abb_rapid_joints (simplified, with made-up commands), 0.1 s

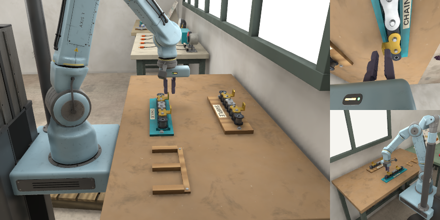R joints -27 10 1 129 -13 47 -73, 370 164 72, 1 0 -100, -100 1 -1, 15. Torso joints 461. Camera 316 -816 422, 4 92 -40, 100 -5 0
MoveAbsJ [-27.3,10.2,1.0,129.2,-13.3,46.9,-72.8], v10, fine, tool0;
g_MoveTo 14.9;
Set_torso [460.6];

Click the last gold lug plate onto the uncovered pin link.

MoveAbsJ [-26.9,6.5,1.3,125.7,-15.6,55.4,-75.5], v200, fine, tool0;
g_MoveTo 39.9;
